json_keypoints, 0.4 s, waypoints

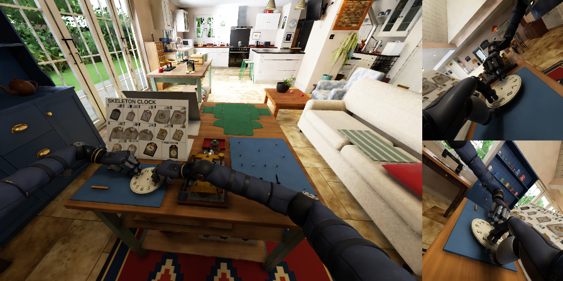R 485 235 33, 12 48 -87, 22 84 50, 15, tips 15 32 124, 23 62 125, 6 62 126, -10 40 66, -21 39 60. L 520 361 33, 4 -50 -87, -7 86 -50, 15, tips 15 -32 124, 24 -61 125, 6 -62 125, -10 -40 66, -22 -39 59. Base. Camera 137 6 512, 80 5 -60, 6 -100 0
{"right": {"points": [469.9, 177.2, 137.2, 480.8, 220.5, 24.4, 488.4, 250.0, 42.0], "thumb": [15.4, 31.5, 124.3], "index": [23.5, 61.8, 125.3], "middle": [6.0, 61.6, 125.5], "ring": [-9.6, 40.3, 66.3], "little": [-21.4, 39.1, 59.6]}, "left": {"points": [515.5, 421.0, 137.0, 519.0, 376.0, 24.5, 521.5, 346.2, 41.8], "thumb": [15.1, -31.8, 124.2], "index": [23.7, -61.2, 125.2], "middle": [6.2, -61.7, 125.2], "ring": [-9.8, -39.9, 65.8], "little": [-21.5, -39.3, 59.4]}, "base": [0.0, 0.0, 0.000]}

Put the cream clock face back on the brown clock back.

{"right": {"points": [471.6, 184.1, 138.1, 482.7, 227.4, 25.3, 490.3, 256.9, 42.9], "thumb": [15.3, 31.4, 124.3], "index": [23.6, 61.3, 124.9], "middle": [6.0, 61.7, 125.6], "ring": [-9.6, 40.4, 66.4], "little": [-21.0, 39.2, 59.5]}, "left": {"points": [514.1, 414.8, 138.0, 517.6, 369.7, 25.5, 520.1, 340.1, 42.7], "thumb": [14.9, -31.7, 124.2], "index": [23.7, -61.4, 125.2], "middle": [6.1, -61.1, 124.7], "ring": [-9.8, -40.5, 65.2], "little": [-21.3, -39.3, 59.5]}}
